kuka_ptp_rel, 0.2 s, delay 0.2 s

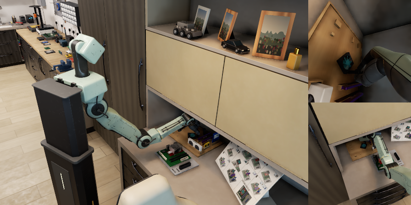R joints 27 35 69 24 -62 -81, 789 -286 58, 36 -45 -82, 78 63 0, 5, tips 20 39 148, 21 75 149, 8 52 83, -13 48 74. Torso joints 552. Base. Camera -702 -895 1148, 73 49 -47, 56 -83 1

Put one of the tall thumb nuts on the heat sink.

PTP_REL {A1 0.01, A2 0.05, A3 0.18, A4 -0.05, A5 -0.22, A6 0.10}
GRIP(0.0)
SET_middle({middle_x 0.0, middle_y -0.1, middle_z -2.4})
SET_ring({ring_x 0.0, ring_y 0.3, ring_z -1.8})
